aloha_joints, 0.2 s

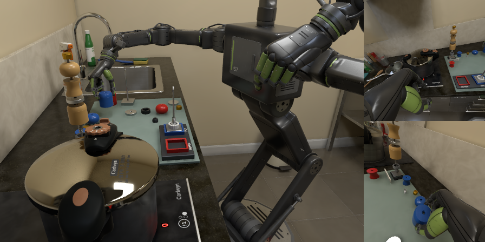R joints 87 60 -85 89 98 -52 18, 561 -259 100, -10 35 -93, 97 24 -2, 29, tips 15 16 124, 15 77 125, 7 44 66, -10 40 59, -21 39 54. L joints 125 96 -79 116 110 -89 34, 332 368 298, 1 -38 -92, -100 0 -1, 14, tips 15 -27 124, 15 -67 126, 6 -43 74, -10 -40 66, -22 -39 60. Torso joints 431. Base. Camera 747 791 487, -40 -80 -44, -89 45 0
[2.173, 1.681, -1.382, 2.026, 1.915, -1.548, 0.598, 0.14, 0.015, -0.027, 0.124, 0.015, -0.067, 0.126, 0.006, -0.043, 0.074, -0.010, -0.040, 0.066, -0.022, -0.039, 0.060, 1.514, 1.055, -1.491, 1.548, 1.711, -0.903, 0.321, 0.31, 0.015, 0.016, 0.124, 0.015, 0.077, 0.125, 0.007, 0.044, 0.066, -0.010, 0.040, 0.059, -0.021, 0.039, 0.054, 0.431, 0.000, 0.000, 0.000]

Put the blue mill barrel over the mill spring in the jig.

[2.171, 1.683, -1.384, 2.028, 1.914, -1.544, 0.597, 0.15, 0.015, -0.026, 0.124, 0.015, -0.067, 0.126, 0.006, -0.043, 0.074, -0.010, -0.040, 0.065, -0.021, -0.039, 0.060, 1.581, 1.045, -1.506, 1.647, 1.726, -0.943, 0.360, 0.15, 0.018, 0.046, 0.117, 0.019, 0.048, 0.118, 0.007, 0.043, 0.064, -0.010, 0.041, 0.057, -0.021, 0.040, 0.052, 0.432, 0.000, 0.000, 0.001]
